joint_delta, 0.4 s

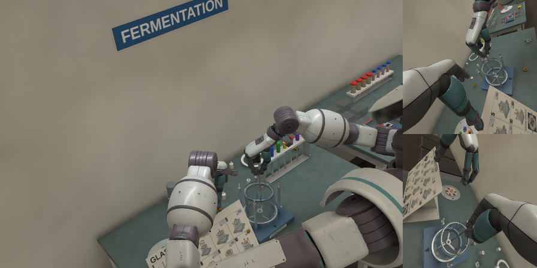R joints 61 33 -49 113 55 -78 10, 636 -3 283, 1 0 -100, 64 77 0, 0, tips 21 45 153, 25 67 155, 9 56 78. L joints 68 62 -53 119 76 -65 2, 609 211 328, 1 1 -100, -67 74 0, 119, tips 21 14 152, 30 -130 154, 6 -130 154. Torso joints 542. Base. Camera -360 892 1378, 70 -46 -55, -61 -79 -12

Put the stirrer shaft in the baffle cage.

R470502488487475533487500t502513496i502487495m500500500 B500500500
